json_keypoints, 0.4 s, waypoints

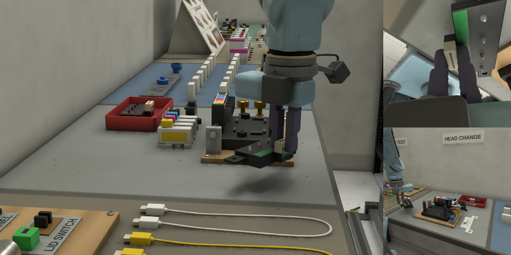R 378 234 920, 0 0 -100, 82 -57 0, 11. Base. Camera 406 961 1141, 13 -95 -27, -99 -14 -1
{"arm": {"points": [378.6, 233.7, 1039.6, 365.8, 242.5, 919.6, 391.1, 225.1, 919.5]}, "base": [0.0, 0.0, 0.000]}

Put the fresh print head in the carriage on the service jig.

{"arm": {"points": [382.5, 187.7, 1107.9, 373.8, 192.4, 987.9, 391.6, 183.4, 987.9]}, "base": [0.0, -0.1, 0.000]}
